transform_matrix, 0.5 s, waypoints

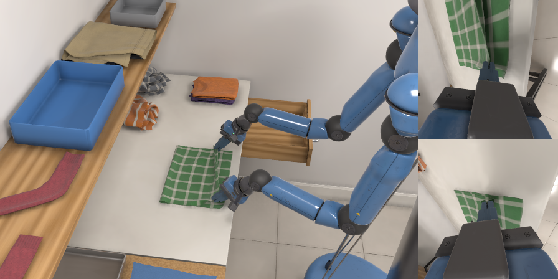R 682 -197 794, 58 10 -81, -80 -13 -59, 2. L 604 86 793, 70 -15 -70, -69 15 -71, 2. Base. Camera 263 1355 2083, 22 -76 -62, -95 -30 2
right matrix: 0.167 -0.796 0.582 0.682 -0.986 -0.133 0.101 -0.197 -0.003 -0.590 -0.807 0.794; gripper: 0.002
left matrix: -0.212 -0.686 0.696 0.604 -0.977 0.148 -0.152 0.086 0.001 -0.712 -0.702 0.793; gripper: 0.002
base: 0.000 0.000 0.000

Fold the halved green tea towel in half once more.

right matrix: 0.166 -0.796 0.582 0.670 -0.986 -0.132 0.099 -0.200 -0.002 -0.591 -0.807 0.785; gripper: 0.000
left matrix: -0.209 -0.688 0.695 0.600 -0.978 0.148 -0.148 0.086 -0.002 -0.710 -0.704 0.785; gripper: 0.000
